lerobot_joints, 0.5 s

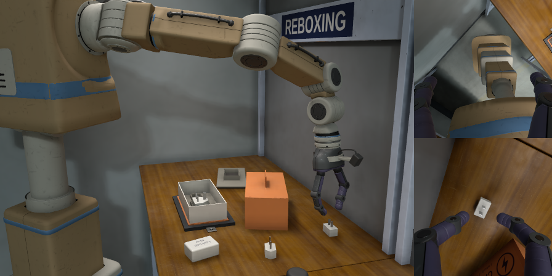R joints 70 75 -102 53 -62 7 -80, 248 -700 71, -6 -11 -99, -88 47 0, 37, tips 0 -27 146, 0 27 146. L joints 134 12 -86 113 -84 45 -76, 266 100 424, 0 0 -100, 0 -100 0, 126, tips 0 75 146, 0 -74 147. Torso joints 669. Base. Camera -648 -860 459, 85 47 -24, 48 -88 -2
{"right_j1.pos": 70.1, "right_j2.pos": 74.8, "right_j3.pos": -102.2, "right_j4.pos": 53.0, "right_j5.pos": -62.0, "right_j6.pos": 6.7, "right_j7.pos": -79.8, "right_grip.pos": 30, "right_thumb_x.pos": 0.0, "right_thumb_y.pos": -27.2, "right_thumb_z.pos": 146.5, "right_index_x.pos": 0.0, "right_index_y.pos": 26.9, "right_index_z.pos": 146.4, "left_j1.pos": 134.1, "left_j2.pos": 12.3, "left_j3.pos": -86.2, "left_j4.pos": 112.5, "left_j5.pos": -83.5, "left_j6.pos": 44.5, "left_j7.pos": -75.6, "left_grip.pos": 100, "left_thumb_x.pos": 0.0, "left_thumb_y.pos": 74.6, "left_thumb_z.pos": 146.0, "left_index_x.pos": 0.0, "left_index_y.pos": -74.1, "left_index_z.pos": 146.5, "t1.pos": 669.2, "forward.pos": 0.0, "left.pos": 0.0, "turn_left.pos": 0.0}

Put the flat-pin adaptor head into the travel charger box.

{"right_j1.pos": 69.6, "right_j2.pos": 73.0, "right_j3.pos": -104.9, "right_j4.pos": 42.5, "right_j5.pos": -60.6, "right_j6.pos": 20.4, "right_j7.pos": -64.5, "right_grip.pos": 30, "right_thumb_x.pos": 0.0, "right_thumb_y.pos": -27.8, "right_thumb_z.pos": 146.7, "right_index_x.pos": 0.0, "right_index_y.pos": 27.3, "right_index_z.pos": 146.5, "left_j1.pos": 134.1, "left_j2.pos": 12.4, "left_j3.pos": -86.2, "left_j4.pos": 112.5, "left_j5.pos": -83.6, "left_j6.pos": 44.6, "left_j7.pos": -75.7, "left_grip.pos": 100, "left_thumb_x.pos": 0.0, "left_thumb_y.pos": 74.6, "left_thumb_z.pos": 146.0, "left_index_x.pos": 0.0, "left_index_y.pos": -74.0, "left_index_z.pos": 146.5, "t1.pos": 669.1, "forward.pos": 0.0, "left.pos": 0.0, "turn_left.pos": 0.0}
